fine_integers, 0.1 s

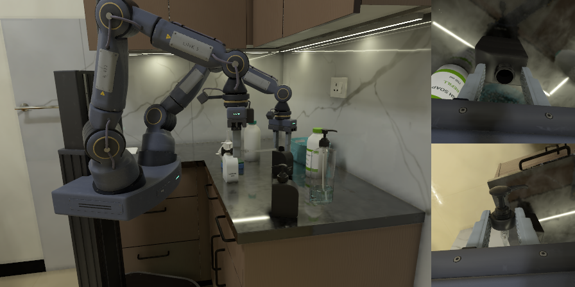R 453 -188 217, 0 0 -100, -19 98 0, 32. L 567 274 119, 0 0 -100, -79 61 0, 47. Base. Camera 576 -926 411, -23 95 -22, 97 23 -3
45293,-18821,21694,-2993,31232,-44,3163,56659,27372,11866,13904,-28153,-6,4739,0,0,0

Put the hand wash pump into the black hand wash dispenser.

45304,-18809,21696,-2993,31230,-36,2219,56617,27380,11883,13903,-28153,-6,739,-2,-8,-2
